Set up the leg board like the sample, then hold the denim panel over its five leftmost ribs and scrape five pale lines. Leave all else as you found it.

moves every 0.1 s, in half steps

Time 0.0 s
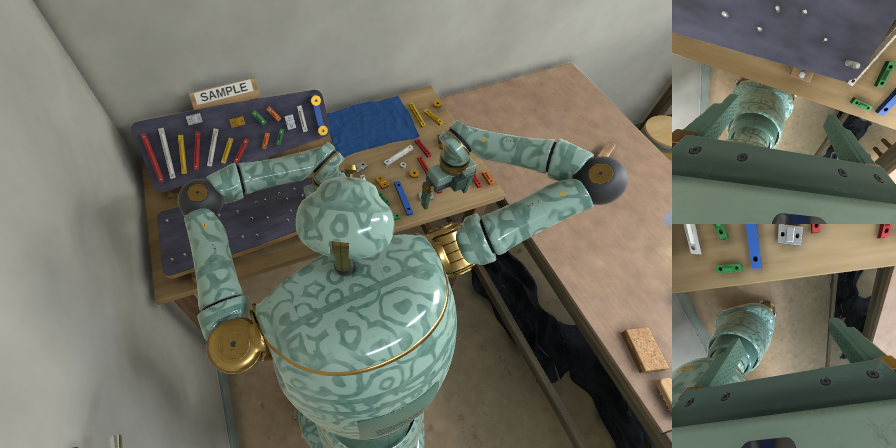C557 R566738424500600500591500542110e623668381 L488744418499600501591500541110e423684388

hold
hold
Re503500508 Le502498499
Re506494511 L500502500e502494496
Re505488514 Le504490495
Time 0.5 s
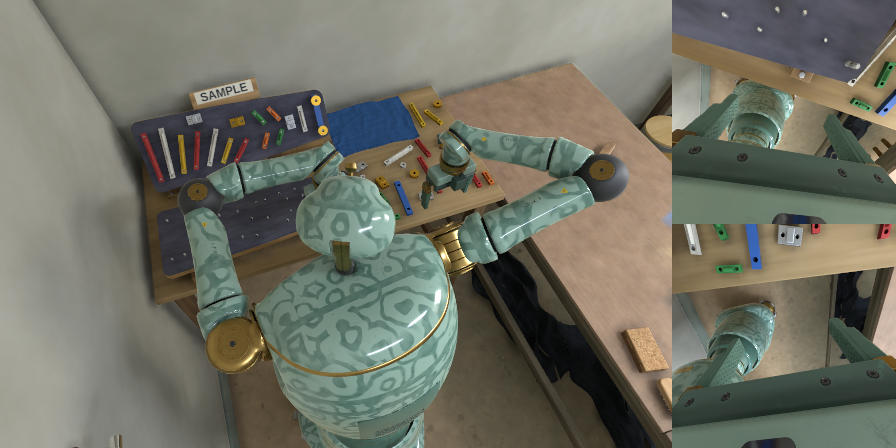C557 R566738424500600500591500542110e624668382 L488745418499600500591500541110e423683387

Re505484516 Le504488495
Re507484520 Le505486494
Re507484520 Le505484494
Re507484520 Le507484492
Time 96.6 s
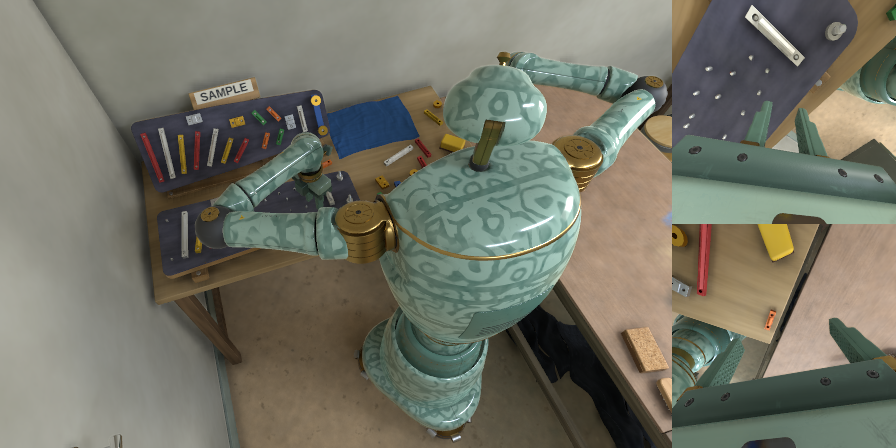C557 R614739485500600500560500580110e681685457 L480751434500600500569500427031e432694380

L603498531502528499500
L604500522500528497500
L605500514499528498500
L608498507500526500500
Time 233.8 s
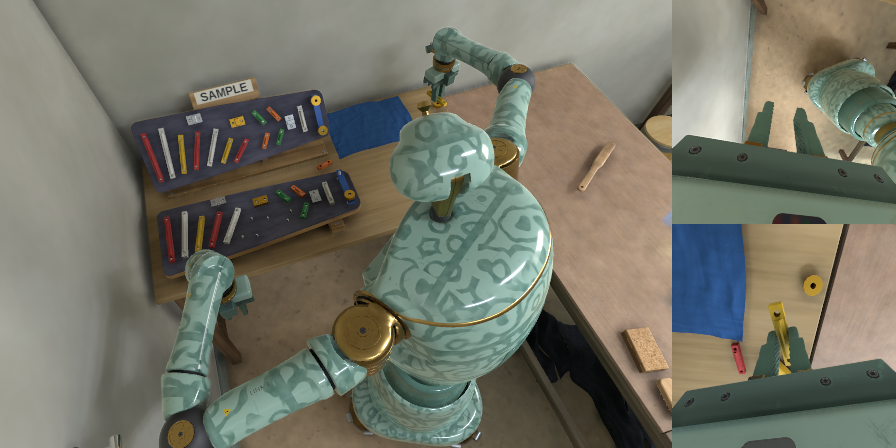C557 R579755541502600499580499560013e612689478 L435739345500600500596500529027e438684273

R464442472500490500500
R451466464499480498500
R443482460497468500500
R430494450498462501500
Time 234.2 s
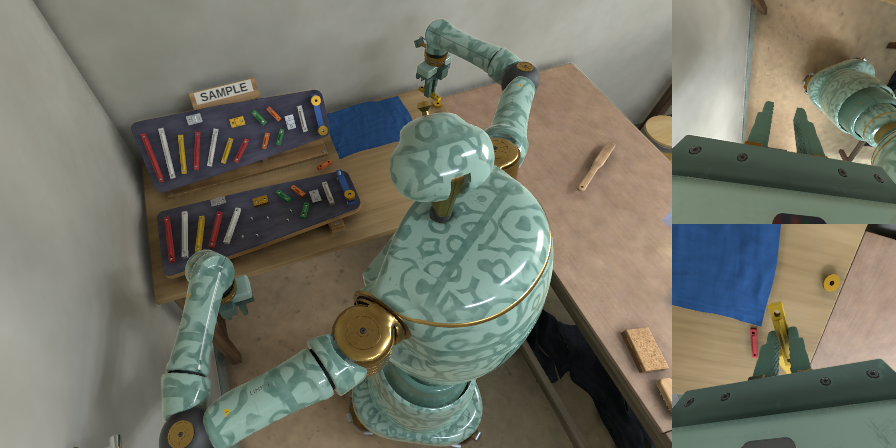C557 R570746534502600499570499571013e613687477 L435739345500600500596500529027e438684273

R417498442498460501500
R412500439500462500500
R412500439500462500500
R413500437498462501500e468498511
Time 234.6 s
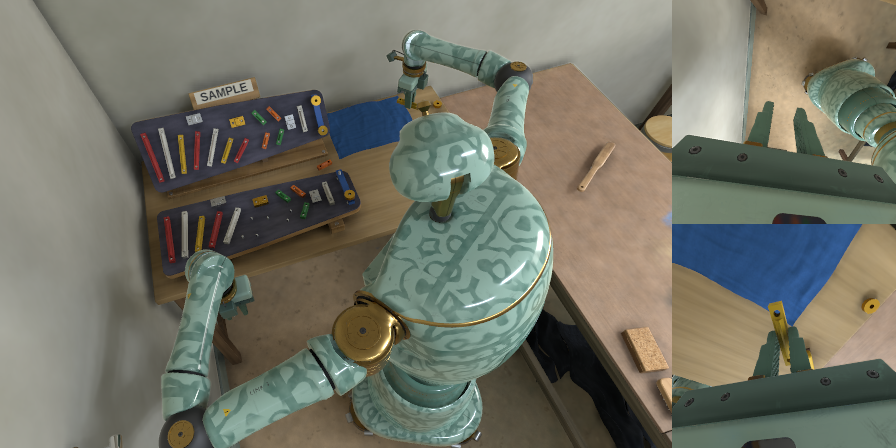C557 R551746522502600500547499588013e609688479 L435739345500600500596500529027e438684273

R413498437498462501500
R413498437500462500500
R412498439500460500500
R412498439498460501500
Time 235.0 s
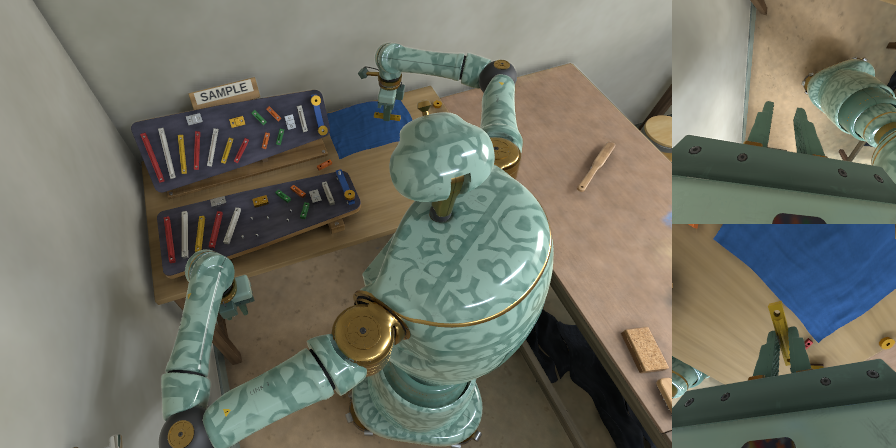C557 R532746509502600500520500598013e599689482 L435739345500600500596500529027e438684273

R412498439500462503500
R415500439501462502500
R415500439500462500500
R413498440500462500500
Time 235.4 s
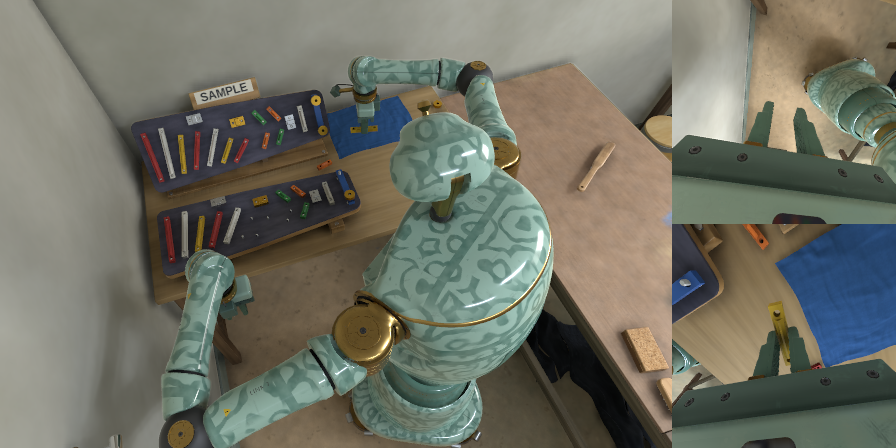C557 R513747496502600500491500600013e584690484 L435739345500600500596500529027e438684273

R412498439501462502500
R413498440500462503500
R413498440498462501500
R412498439500462500500
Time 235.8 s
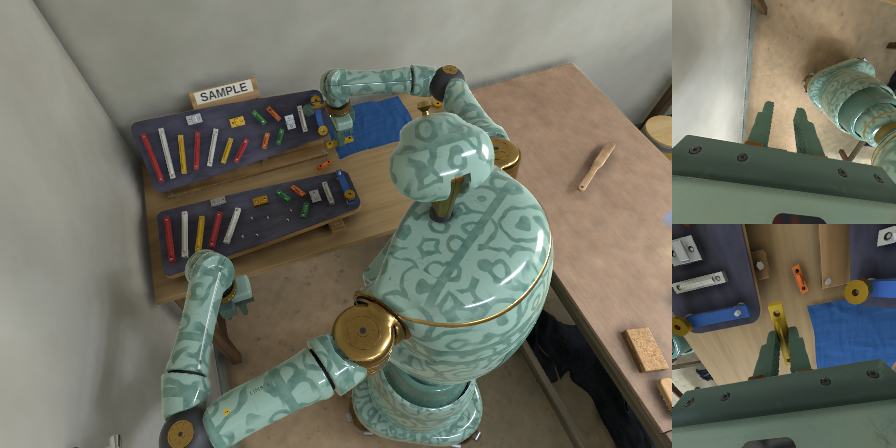C557 R494746483501600499463501593013e566692482 L435739345500600500596500529027e438684273

R412498439501462502500
R415498439501462502500
R415498439501462502500
R412498439500462503500
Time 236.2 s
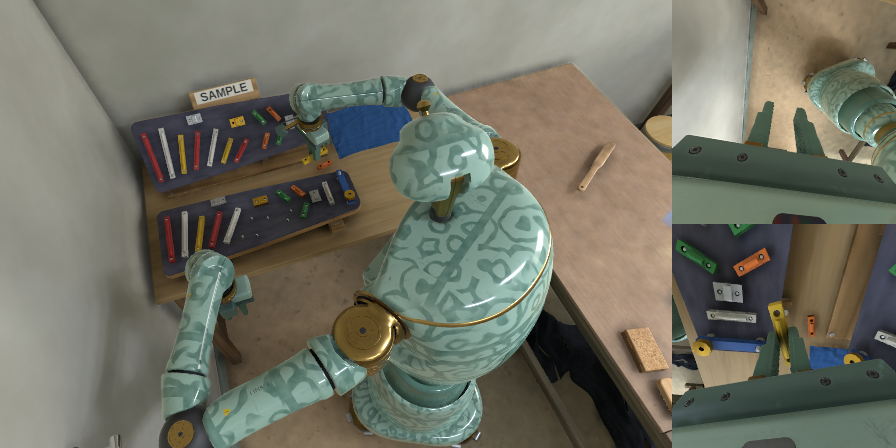C557 R475746470501600500438501579013e547693475 L435739345500600500596500529027e438684273

R413498440500462503500
R423500447501462502500
R435504456501466502500
R454518469501480502500
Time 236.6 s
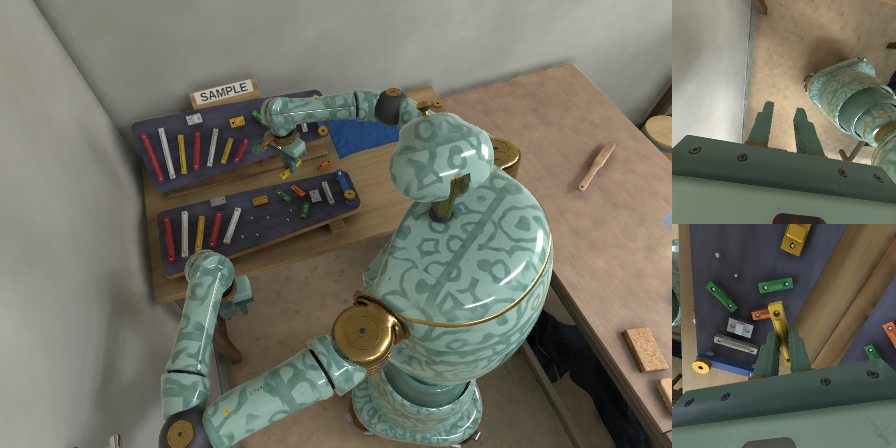C557 R458747458501600500419501559013e530694464 L434739345500600500596500529027e438684273

R475532484
R491524494
R499508498
hold
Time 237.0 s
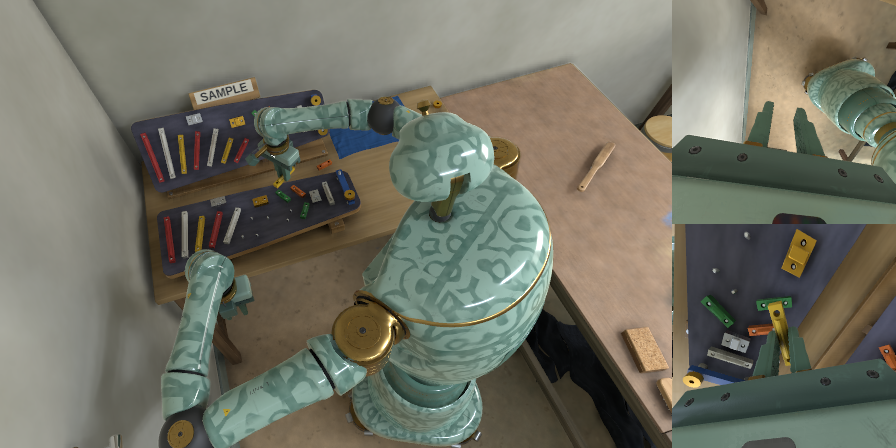C557 R455751456500600500418500557013e527697461 L435739345500600500596500529027e438684273

hold
hold
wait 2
R501498502
hold
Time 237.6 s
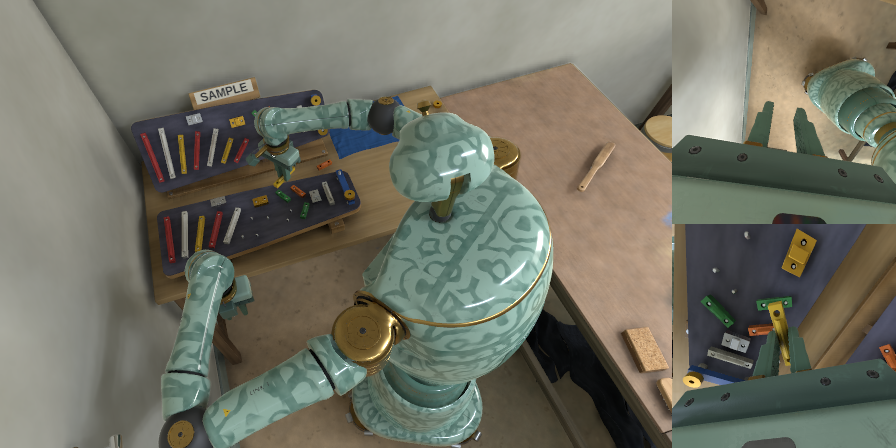C557 R455751456500600500418500557013e527697461 L435739345500600500596500529027e438684273

hold
R502498499
hold
B500500504
B500500517
B500500535
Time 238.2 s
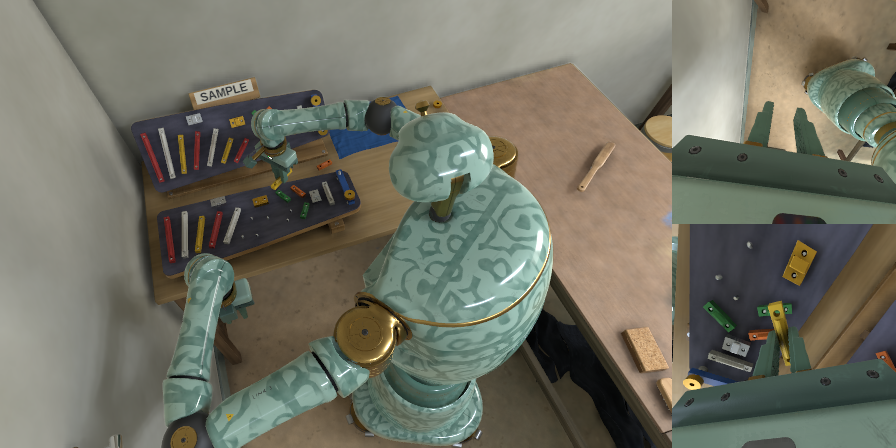C557 R451751453500600500416500554013e525697460 L435739341500600500595500532027e440684271

B500499551
B500499561
B500500564
B500500559
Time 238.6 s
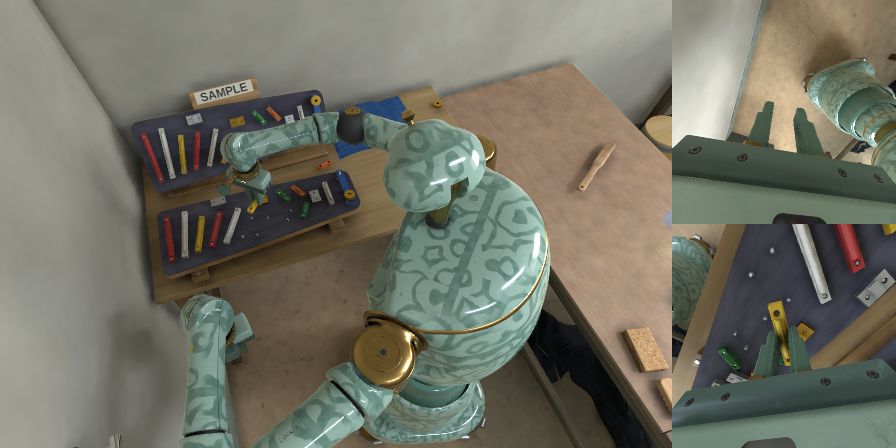C557 R434751432501600500408500538013e506697453 L438739319500600500587500549027e454684252

B499500549
B499500534
R501498502498500501500 B500500516
hold
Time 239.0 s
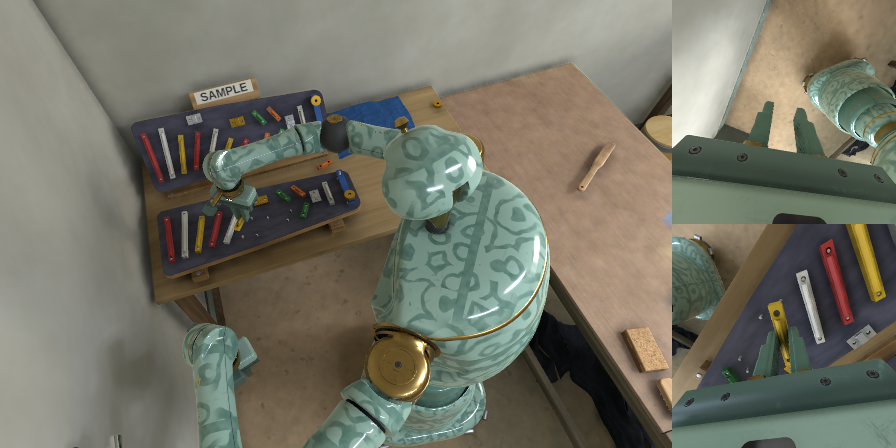C557 R428751421500600500405500530013e495697446 L441739309500600500583500556027e465684241

hold
hold
hold
hold
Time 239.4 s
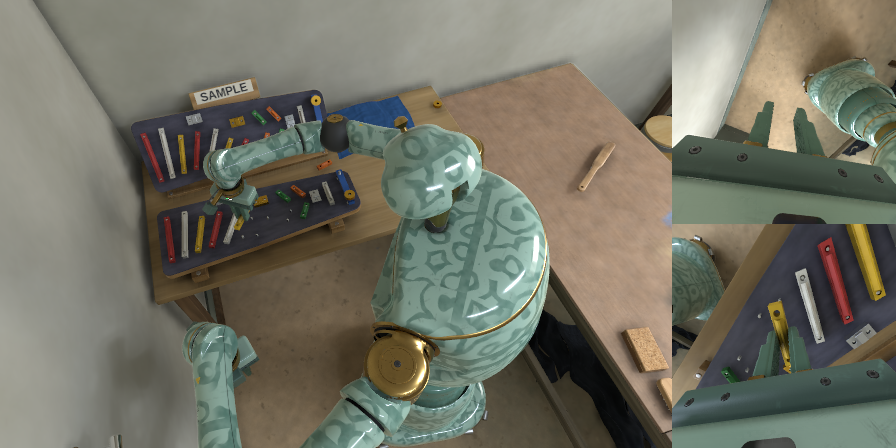C557 R428751421500600500405500530013e496697447 L441739309500600500583500556027e465684241

hold
R501518502
R501536502
R501548502502498499500
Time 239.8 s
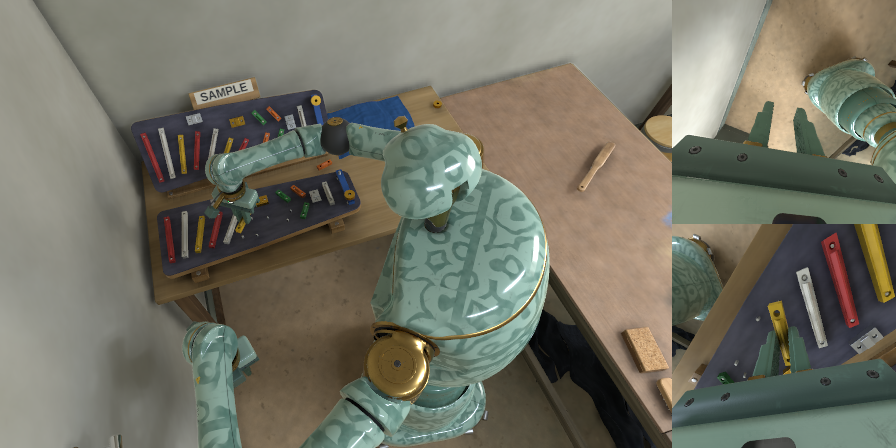C557 R428756421500600500405500530013e496699446 L441739309500600500583500556027e465684241

R500546503502498499500
R500538503
R501526502
R500522500
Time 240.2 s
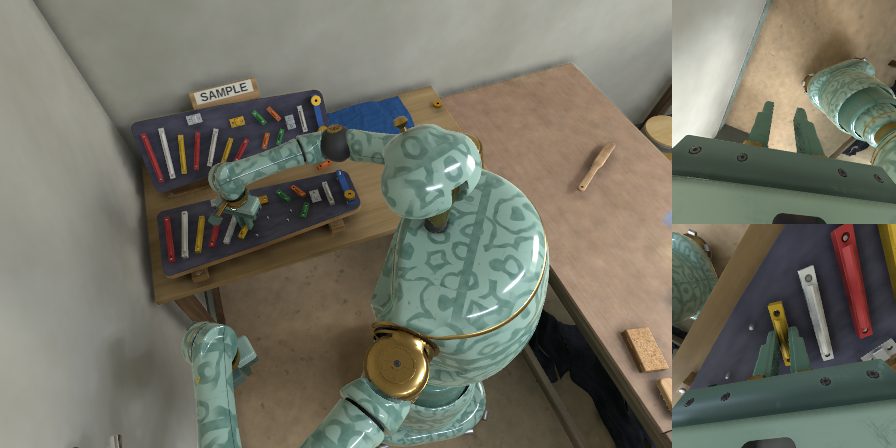C557 R428764422501600500404501529013e496703445 L440739309500600500583500556027e465684241

R500518500
R500512500
hold
hold
hold
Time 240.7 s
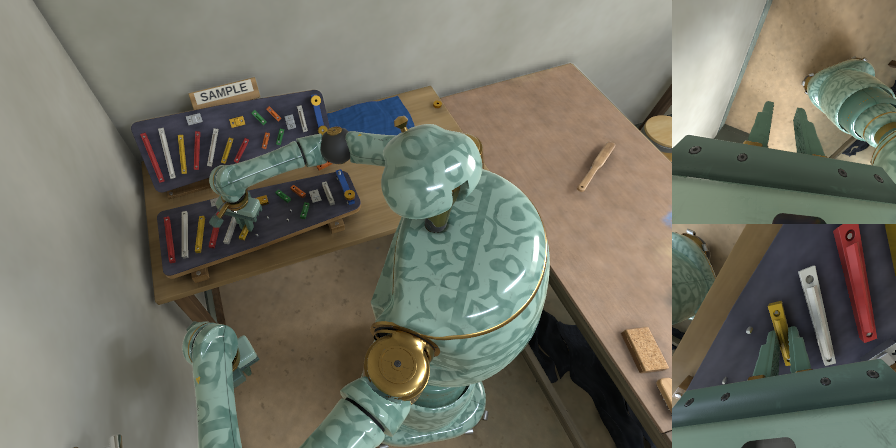C557 R428766422501600500404501529013e496705444 L441739309500600500583500556027e465684241

R502502499500500500514
hold
hold
hold
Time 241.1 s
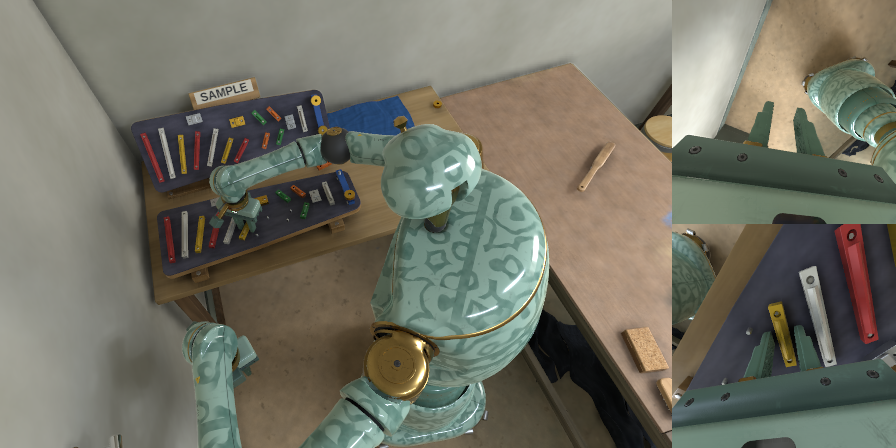C557 R428766422501600500404501529027e496705444 L440739309500600500583500556027e465684241

R504484502
R506458505
R513446518500504500503
R529452536500512500500
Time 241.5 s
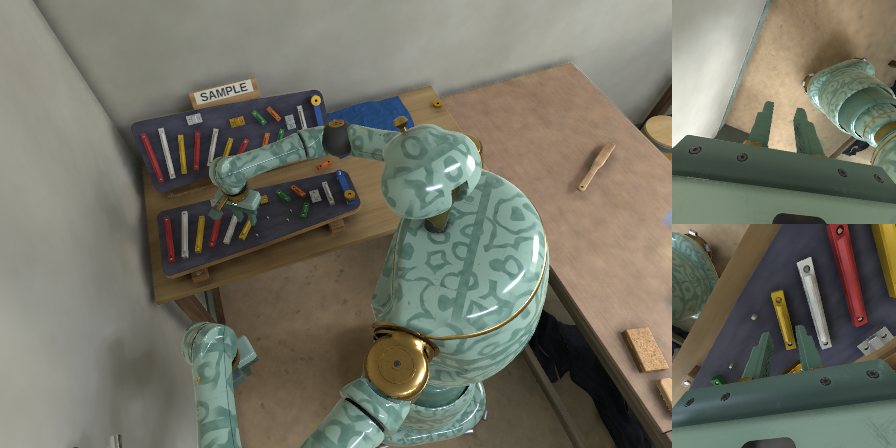C557 R430758424501600500405501531030e497702447 L440739309500600500583500556027e465684241

R545470556499520498500
R559486576499524498500
R567498587500528500500
R570502590500528500500
